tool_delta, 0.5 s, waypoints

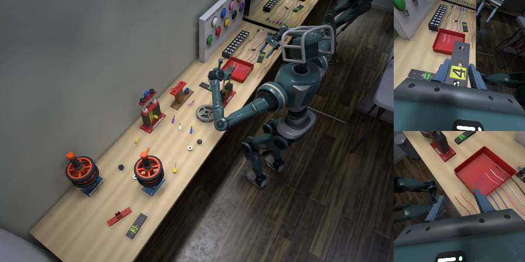R 491 1321 1673, -58 74 -35, -52 0 86, 66. L 188 1257 1396, 45 54 71, 84 0 -54, 44. Base. Camera 1521, -1 81 59, 100 1 0

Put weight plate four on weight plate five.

R500500500 L425501547500500500490 B500500500
